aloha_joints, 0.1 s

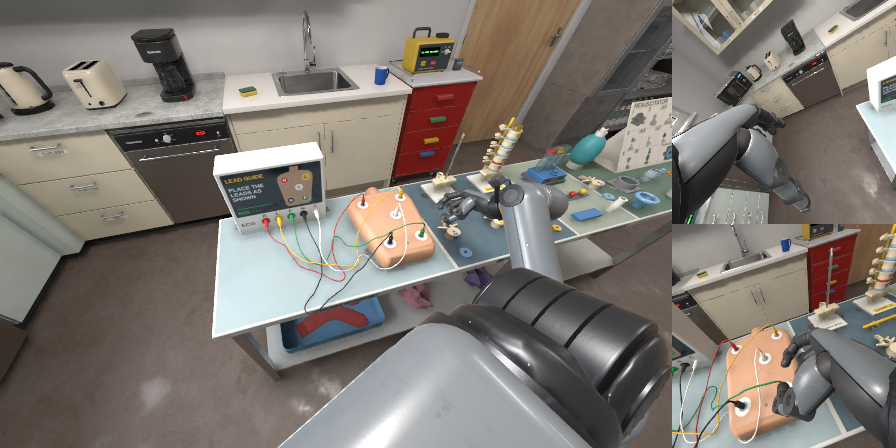R joints -27 21 54 123 65 -79 39, 325 -560 190, 45 55 -70, 61 -76 -20, 12, tips 17 27 107, 26 66 109, 6 45 72, -13 41 64. L joints 88 90 -39 108 95 -97 42, 521 295 598, 0 0 -100, -100 0 0, 96, tips 17 13 122, 29 -106 123, 6 -107 125, -18 -107 121. Torso joints 708. Base. Head -36 47. Camera 115 -46 662, 55 -40 -74, -59 -81 0
[1.533, 1.571, -0.688, 1.885, 1.654, -1.698, 0.734, 1.00, 0.017, 0.013, 0.122, 0.029, -0.106, 0.123, 0.006, -0.107, 0.125, -0.018, -0.107, 0.121, -0.470, 0.367, 0.942, 2.155, 1.126, -1.371, 0.679, 0.12, 0.017, 0.027, 0.107, 0.026, 0.066, 0.109, 0.006, 0.045, 0.072, -0.013, 0.041, 0.064, 0.708, 0.000, 0.000, 0.000, -0.625, 0.828]

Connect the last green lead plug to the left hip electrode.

[1.533, 1.571, -0.687, 1.886, 1.654, -1.697, 0.734, 1.00, 0.017, 0.013, 0.122, 0.029, -0.106, 0.123, 0.006, -0.107, 0.125, -0.018, -0.107, 0.121, -0.520, 0.385, 1.061, 2.242, 1.233, -1.460, 0.724, 0.33, 0.017, 0.011, 0.112, 0.027, 0.081, 0.113, 0.006, 0.044, 0.075, -0.013, 0.040, 0.066, 0.708, 0.000, 0.000, 0.000, -0.624, 0.828]
